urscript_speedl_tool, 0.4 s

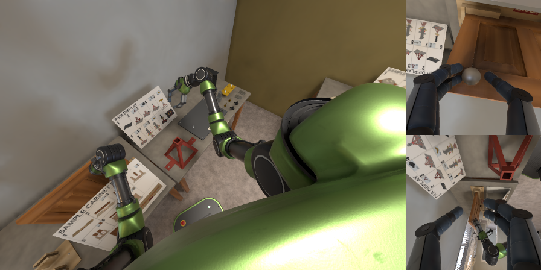R -169 588 571, -55 77 -31, 73 27 -63, 36, tips 0 -27 146, 12 26 146, -12 26 147. L -492 676 251, -45 79 43, -60 9 -80, 38, tips 0 28 146, 12 -27 146, -12 -27 147. Base. Camera 960, 0 86 52, 100 0 0

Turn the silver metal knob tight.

speedl(in_tool([-0.001, 0.000, 0.000, 0.00, 0.00, 0.00]), a=5) # right
rq_move(183) # right
set_thumb([0.000, 0.000, 0.000]) # right
set_index([0.000, 0.000, 0.000]) # right
set_middle([0.000, 0.000, 0.000]) # right
speedl(in_tool([0.003, 0.004, 0.003, 1.20, -0.01, -0.93]), a=5) # left
rq_move(181) # left
set_thumb([0.000, -0.006, 0.000]) # left
set_index([0.000, 0.008, 0.000]) # left
set_middle([0.000, 0.005, 0.000]) # left
set_base([0.000, 0.000, 0.000])
